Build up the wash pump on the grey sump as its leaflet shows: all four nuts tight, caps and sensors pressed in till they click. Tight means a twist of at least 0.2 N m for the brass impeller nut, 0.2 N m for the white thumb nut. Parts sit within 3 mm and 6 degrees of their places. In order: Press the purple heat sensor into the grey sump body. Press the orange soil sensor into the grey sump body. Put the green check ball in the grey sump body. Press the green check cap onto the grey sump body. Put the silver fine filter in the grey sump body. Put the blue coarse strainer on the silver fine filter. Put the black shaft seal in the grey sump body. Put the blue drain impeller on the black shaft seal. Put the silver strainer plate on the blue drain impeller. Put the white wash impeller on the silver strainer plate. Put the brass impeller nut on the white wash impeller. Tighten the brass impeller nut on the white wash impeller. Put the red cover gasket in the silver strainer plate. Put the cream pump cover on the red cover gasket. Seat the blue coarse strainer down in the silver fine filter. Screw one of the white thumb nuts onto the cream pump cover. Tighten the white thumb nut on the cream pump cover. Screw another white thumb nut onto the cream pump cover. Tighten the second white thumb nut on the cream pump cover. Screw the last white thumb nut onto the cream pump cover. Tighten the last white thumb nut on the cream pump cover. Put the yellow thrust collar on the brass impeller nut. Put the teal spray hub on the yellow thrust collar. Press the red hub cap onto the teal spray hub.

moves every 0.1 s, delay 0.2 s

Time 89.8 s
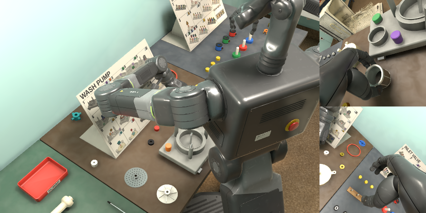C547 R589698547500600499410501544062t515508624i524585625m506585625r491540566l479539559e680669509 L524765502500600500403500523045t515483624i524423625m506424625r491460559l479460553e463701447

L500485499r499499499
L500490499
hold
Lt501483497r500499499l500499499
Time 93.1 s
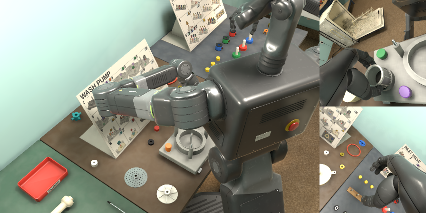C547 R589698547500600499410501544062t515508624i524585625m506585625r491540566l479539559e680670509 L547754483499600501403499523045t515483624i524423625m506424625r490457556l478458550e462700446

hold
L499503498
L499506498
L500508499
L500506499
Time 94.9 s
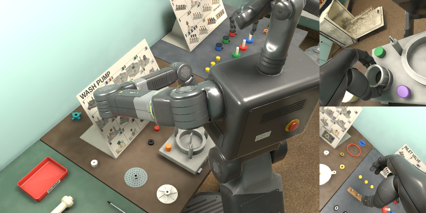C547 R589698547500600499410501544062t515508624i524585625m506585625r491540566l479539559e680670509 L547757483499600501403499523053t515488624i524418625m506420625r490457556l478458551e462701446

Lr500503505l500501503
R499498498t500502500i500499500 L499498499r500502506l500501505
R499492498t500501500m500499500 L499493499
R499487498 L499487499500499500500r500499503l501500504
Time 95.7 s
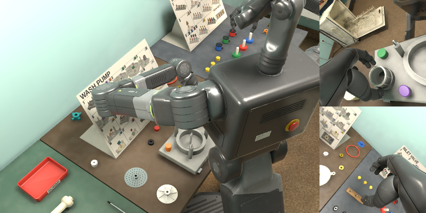C547 R589696546499600500410499544061t515509624i524585625m506584625r491540566l479539559e680669509 L545750483499600501402499518060t515491624i524416625m506416625r490460566l479461559e460698445

L458467506500475499500
L457469505499474499500
R499498498 L457468506500474500500
L457468507500474500500
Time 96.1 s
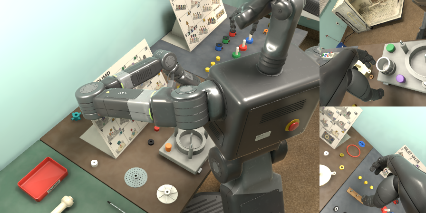C547 R589697546499600500410499544061t515509624i524585625m506584625r491540566l479539559e681670509 L529736486500600501401500485062t515492624i524415625m506414625r490460566l479461559e449688432

L457468507500474500500
L457469507499475500500
L457469507500475500500
L456468507500474500500
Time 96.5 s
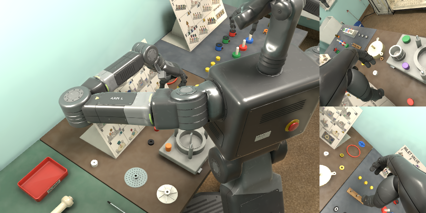C547 R589697546499600500410499544061t515509624i524585625m506584625r491540566l479539559e681670508 L512724489500600500413500451062t515492624i524415625m506414625r490460566l479461559e443680417

L456468507500474500500
L457468507500474500500
L459469506500475500500
L460470506500476500500
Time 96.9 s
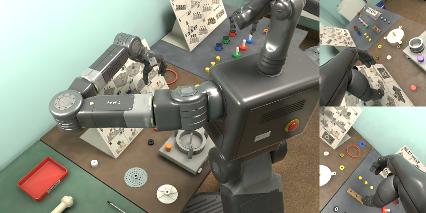C547 R589697546499600500410499544061t515509624i524585625m506584625r491540566l479539559e681670508 L494711492500600500436500423062t515492624i524415625m506414625r490460566l479461559e441673407

L464474506500479500500
L470478505500482500500e499489492
L477482504500485500500
L482485502500489500500
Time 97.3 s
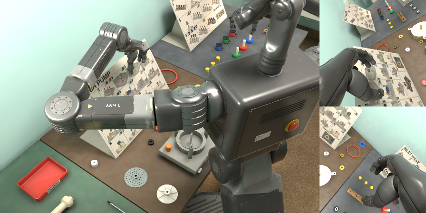C547 R588697546499600500410499544061t515509624i524585625m506584625r491540566l479539559e681670509 L479701494501600500462500407062t515492624i524415625m506414625r490460566l479461559e441669402

L490491501500494501500
hold
hold
L501500499500500500500
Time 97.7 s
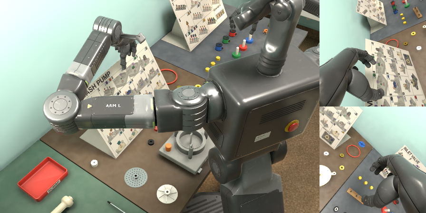C547 R588697546499600500410499544061t515509624i524585625m506584625r491540566l479539559e680670509 L474697495500600500472500404062t515492624i524415625m506414625r490460566l479461559e441667401

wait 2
R501499499
L501500500
R501499499
hold
L501499499
hold
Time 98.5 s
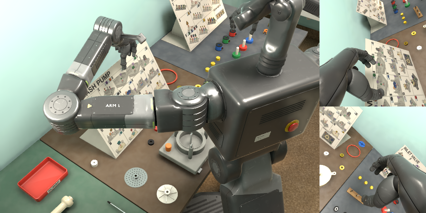C547 R589697546499600500410499544061t515509624i524585625m506584625r491540566l479539559e681670508 L475697495500600500472500404062t515492624i524415625m506414625r490460566l479461559e441667401

B500500502
B501499508
B501498517
B502496528
B502495537
B503494547
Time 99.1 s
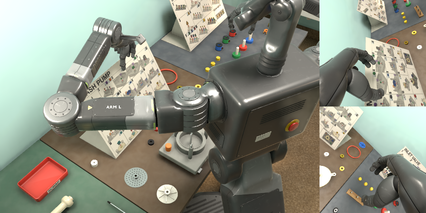C547 R585697546499600500409499541061t515509624i524585625m506584625r491540566l479539559e677670514 L473697492500600500476500403062t515492624i524415625m506414625r490460566l479461559e442667396

B504494554
B505492562
B505491568
B505491575
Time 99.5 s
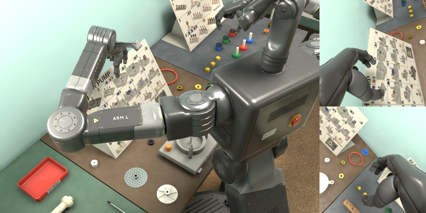C547 R570697549499600500404499528061t515509624i524585625m506584625r491540566l479539559e665670530 L466697480500600500489500401062t515492624i524415625m506414625r490460566l479461559e450667379

B505491580
B505490582
B506489585
B507489586
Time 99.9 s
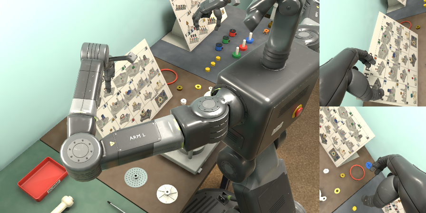C547 R546697549499600500400499507061t515509624i524585625m506584625r491540566l479539559e642670551 L459697459500600500510500401062t515492624i524415625m506414625r490460566l479461559e465667356

B507490587
B506490586
B506490583
B505490581
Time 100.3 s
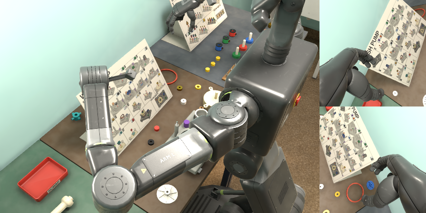C547 R519697542499600500402499483061t515509624i524585625m506584625r491540566l479539559e611670568 L457697434500600500534500406062t515492624i524415625m506414625r490460566l479461559e487667336

B505491576
B505491571
B505492565
B504493557
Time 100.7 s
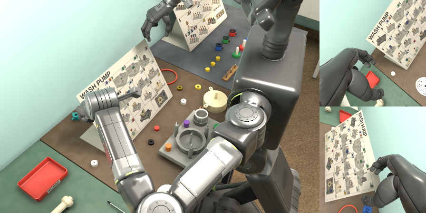C547 R497697531500600500408499461061t515509624i524585625m506584625r491540566l479539559e581670576 L460697411500600500555500416062t515492624i524415625m506414625r490460566l479461559e511667323

B503494549
B503495541
B502496531
B501497522
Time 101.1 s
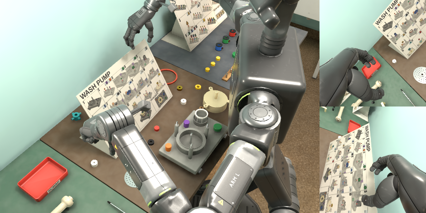C547 R482697520500600500415500447061t515509624i524585625m506584625r491540566l479539559e561670578 L465697396500600500567500426062t515492624i524415625m506414625r490460566l479461559e528667317

R501499500 B500498512
hold
hold
hold
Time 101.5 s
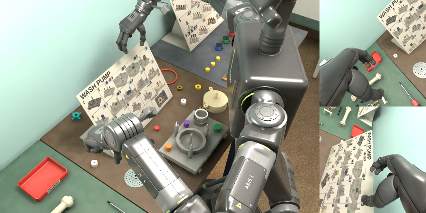C547 R478697515500600500418500442061t515509624i524585625m506584625r491540566l479539559e555670578 L468697391500600500571500430062t515492624i524415625m506414625r490460566l479461559e534667316

hold
R499486502
R495474505501498500500
R487476513502492502500
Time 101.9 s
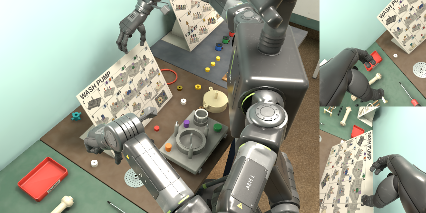C547 R478697515500600500418500443061t515509624i524585625m506584625r491540566l479539559e555670578 L468697391500600500571500430062t515492624i524415625m506414625r490460566l479461559e533667316

R480489520504485503500
R476499524504481504500
R475503525504481505500
R475506525504481505500
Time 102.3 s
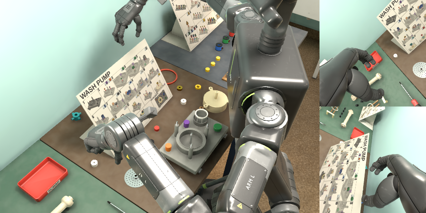C547 R472689522497600503427500432061t515509624i524585625m506584625r491540566l479539559e550669576 L468697391500600500571500430062t515492624i524415625m506414625r490460566l479461559e533667316

R476508525504481505500
R477511524504481506500
R478514523504481506500
R481519520503481506500
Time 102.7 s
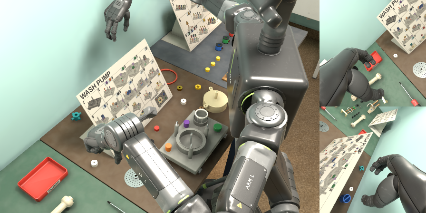C547 R461692532489599506448499415061t515509624i524585625m506584625r491540566l479539559e544671573 L468697391500600500571500430062t515492624i524415625m506414625r490460566l479461559e533667316

R484524517503481506500
R489530513503481507500
R493534509502481507500e495512495
R497540506501486505500e499513497
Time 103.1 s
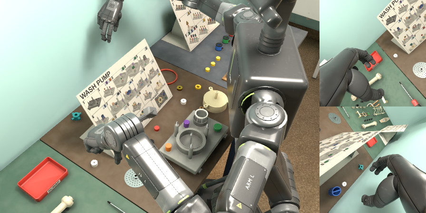C547 R453701540479598506473500404061t515509624i524585625m506584625r491540566l479539559e539675570 L467697391500600500571500430062t515492624i524415625m506414625r490460566l479461559e533667316

R499547503501491503500e500516497
R501553500e504518498
R501555499
R501555500
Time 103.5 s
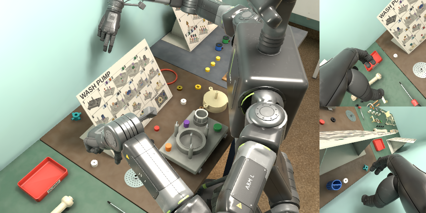C547 R451719542473596503491500400061t515509624i524585625m506584625r491540566l479539559e539682569 L468697391500600500571500430062t515492624i524415625m506414625r490460566l479461559e533667316

R501552500
R502546500
R502540500
R501532500
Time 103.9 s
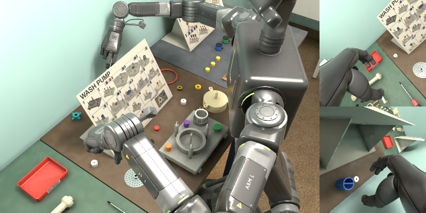C547 R451741542473596503491500400061t515509624i524585625m506584625r491540566l479539559e539690566 L467697391500600500571500430062t515492624i524415625m506414625r490460566l479461559e533667316

R501524499
R501511500
R501504499
hold
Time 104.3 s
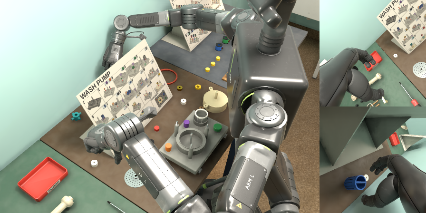C547 R451754542473596503491500400061t515509624i524585625m506584625r491540566l479539559e539695564 L468697391500600500571500430062t515492624i524415625m506414625r490460566l479461559e533667316

hold
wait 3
R501498500
hold
hold
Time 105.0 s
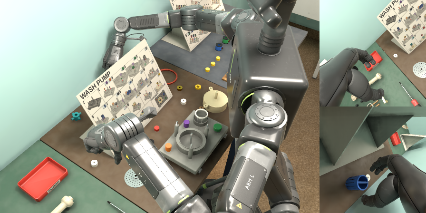C547 R451754542473596503491500400061t515509624i524585625m506584625r491540566l479539559e538695564 L468697391500600500571500430062t515492624i524415625m506414625r490460566l479461559e533667316

hold
R500510499t500501500
R499520498t500506500i500497500m500497500
R499522497499500500500t500503500m500498500
R500516499t500504500m500498500
R501509500t500510499i500495500m500495499r500500498l500500498
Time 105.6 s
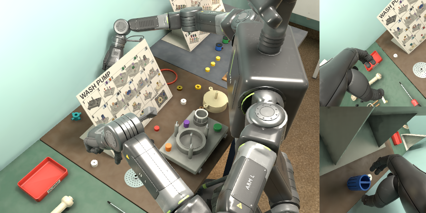C547 R451759541473596503491500400056t515512624i524583625m506583625r491540566l479539559e537698561 L468697391500600500571500430062t515492624i524415625m506414625r490460566l479461559e533667316

Rt500503500i500498500m500498500r499500500l500500501
Rt500497500i500499500l500500501
Rt500500501i500498500m500498501r500500501
Rt500504500i500495500m500495500
